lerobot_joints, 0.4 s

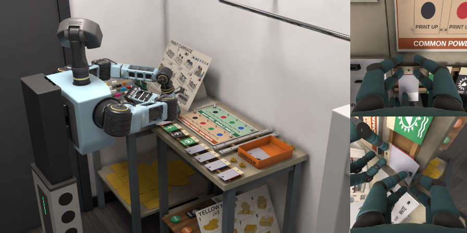R joints 79 -12 -100 77 46 -71 -101, 469 194 15, 54 20 -82, -77 -29 -57, 6, tips 19 -11 131, 19 11 131, -19 10 131, -19 -11 131. L joints 79 36 -86 83 -105 80 -47, 569 166 24, 17 -2 -99, -8 -100 0, 19, tips 19 18 131, 19 -18 131, -19 -18 131, -19 18 131. Torso joints 681. Base. Camera -569 -1525 1018, 51 74 -44, 82 -57 -2
{"right_j1.pos": 78.9, "right_j2.pos": -12.2, "right_j3.pos": -100.0, "right_j4.pos": 77.1, "right_j5.pos": 45.9, "right_j6.pos": -70.8, "right_j7.pos": -100.5, "right_grip.pos": 5, "right_thumb_x.pos": 18.5, "right_thumb_y.pos": -10.5, "right_thumb_z.pos": 131.1, "right_index_x.pos": 18.6, "right_index_y.pos": 11.4, "right_index_z.pos": 131.3, "right_middle_x.pos": -18.6, "right_middle_y.pos": 9.6, "right_middle_z.pos": 131.5, "right_ring_x.pos": -18.6, "right_ring_y.pos": -10.9, "right_ring_z.pos": 131.1, "left_j1.pos": 79.0, "left_j2.pos": 35.6, "left_j3.pos": -85.7, "left_j4.pos": 83.1, "left_j5.pos": -105.2, "left_j6.pos": 79.6, "left_j7.pos": -46.5, "left_grip.pos": 17, "left_thumb_x.pos": 18.6, "left_thumb_y.pos": 17.6, "left_thumb_z.pos": 131.1, "left_index_x.pos": 18.6, "left_index_y.pos": -17.9, "left_index_z.pos": 130.9, "left_middle_x.pos": -18.6, "left_middle_y.pos": -18.0, "left_middle_z.pos": 130.9, "left_ring_x.pos": -18.6, "left_ring_y.pos": 17.8, "left_ring_z.pos": 131.0, "t1.pos": 680.7, "forward.pos": 0.0, "left.pos": 0.0, "turn_left.pos": 0.0}

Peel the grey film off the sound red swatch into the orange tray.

{"right_j1.pos": 79.3, "right_j2.pos": -11.5, "right_j3.pos": -99.8, "right_j4.pos": 78.3, "right_j5.pos": 46.1, "right_j6.pos": -71.4, "right_j7.pos": -100.3, "right_grip.pos": 0, "right_thumb_x.pos": 18.5, "right_thumb_y.pos": -2.8, "right_thumb_z.pos": 131.2, "right_index_x.pos": 18.6, "right_index_y.pos": 3.9, "right_index_z.pos": 131.3, "right_middle_x.pos": -18.6, "right_middle_y.pos": 0.5, "right_middle_z.pos": 131.6, "right_ring_x.pos": -18.6, "right_ring_y.pos": -3.4, "right_ring_z.pos": 131.2, "left_j1.pos": 78.6, "left_j2.pos": 35.7, "left_j3.pos": -85.9, "left_j4.pos": 83.1, "left_j5.pos": -105.6, "left_j6.pos": 79.0, "left_j7.pos": -46.4, "left_grip.pos": 17, "left_thumb_x.pos": 18.6, "left_thumb_y.pos": 17.8, "left_thumb_z.pos": 131.2, "left_index_x.pos": 18.6, "left_index_y.pos": -17.6, "left_index_z.pos": 131.0, "left_middle_x.pos": -18.6, "left_middle_y.pos": -18.0, "left_middle_z.pos": 131.9, "left_ring_x.pos": -18.6, "left_ring_y.pos": 17.5, "left_ring_z.pos": 131.5, "t1.pos": 680.3, "forward.pos": 0.0, "left.pos": -0.1, "turn_left.pos": 0.0}
